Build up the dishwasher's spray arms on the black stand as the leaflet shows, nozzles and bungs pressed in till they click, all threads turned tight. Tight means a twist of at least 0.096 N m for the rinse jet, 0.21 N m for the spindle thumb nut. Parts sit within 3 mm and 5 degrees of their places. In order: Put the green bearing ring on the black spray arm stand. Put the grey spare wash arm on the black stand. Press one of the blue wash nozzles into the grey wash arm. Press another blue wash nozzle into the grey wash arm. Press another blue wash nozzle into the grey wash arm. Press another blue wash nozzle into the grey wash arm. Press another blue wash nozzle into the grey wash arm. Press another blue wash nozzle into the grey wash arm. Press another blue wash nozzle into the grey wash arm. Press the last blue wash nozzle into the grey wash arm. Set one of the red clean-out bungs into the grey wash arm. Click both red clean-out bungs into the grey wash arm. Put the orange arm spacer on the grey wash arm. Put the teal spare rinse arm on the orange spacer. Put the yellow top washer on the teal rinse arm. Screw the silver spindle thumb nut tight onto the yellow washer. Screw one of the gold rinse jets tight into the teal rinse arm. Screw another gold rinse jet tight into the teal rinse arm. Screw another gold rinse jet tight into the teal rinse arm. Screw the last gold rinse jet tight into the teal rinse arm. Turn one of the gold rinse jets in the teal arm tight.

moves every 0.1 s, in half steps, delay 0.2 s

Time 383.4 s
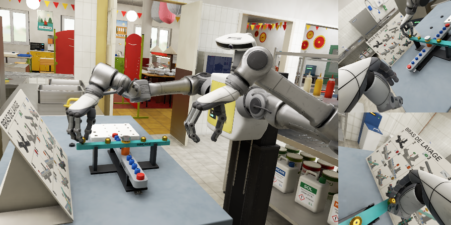C513 R434579469500600500446500416011t516536635i526564635m507562635r488547560e470552574 L530556427500600500599500512036t514476634i525423635m507423635r489423631e631549421

R501502504500522500500t499514496
R501502504500532500500t499515495i499493497m499494497
R501502504500534500500t500517494i498492497m499493497
R501502504500536500500t500518494
R501502504500536500500t500517494
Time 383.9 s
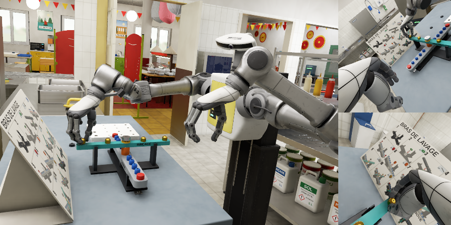C513 R434580469500600500435500424011t516536634i526563635m507562635r488547560e471553573 L530556427500600500599500512036t514476634i525423635m507423635r489423631e631549421

R501502504501534502500t499517494i498491497e512492476
R501502504503534501500t499517495
R501502504502526499500t499517495
R500502504500512500500t499517495
R500502504500504500500t499517494i499491497
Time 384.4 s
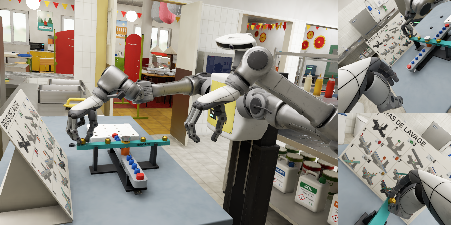C513 R434580469500600500414500449010t516536634i525563635m507561635r488547560e474552568 L530556427500600500599500512036t514476634i525423635m507423635r489423631e631549421

Rt499517494
Rt499517494
R501498504t499517494
Rt499517494m500494498
Rt499517495
Rt499517495
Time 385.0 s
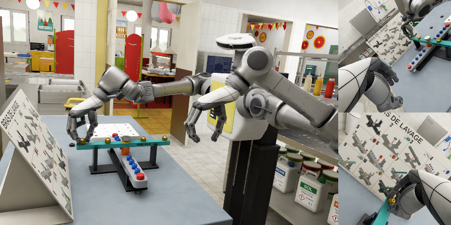C513 R434580469500600500411500454010t516536634i526563635m507561635r488547560e474552567 L530556427500600500599500512036t514476634i525423635m507423635r489423631e631549421

R501498504t499517494
Rt499517494
Rt499517494
Rt499517494
Rt499512496i498494498m500495498
R501500504t500503499i499498499m500499499
R501502504500502500500t500499500i500501500m500501500
R501502504
R504502499i500501500m500501500
R518500478t500499500i500501500m500501500
R530498467t500497500i500503500m500504500
R536496482500498500500t499496500i500504500m500506499r500498504
